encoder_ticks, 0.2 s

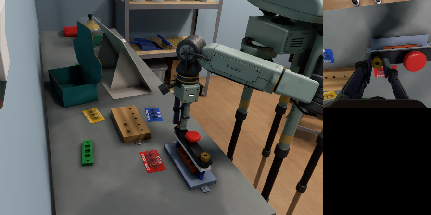R joints -84 101 72 128 70 97 -43, 563 106 119, 0 0 -100, 8 100 0, 25. Torso joints 569. Base. Camera 920 764 611, -34 -79 -51, -93 35 7
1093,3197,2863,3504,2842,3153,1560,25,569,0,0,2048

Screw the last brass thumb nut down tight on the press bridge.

1096,3192,2861,3504,2847,3158,1854,0,569,0,0,2048
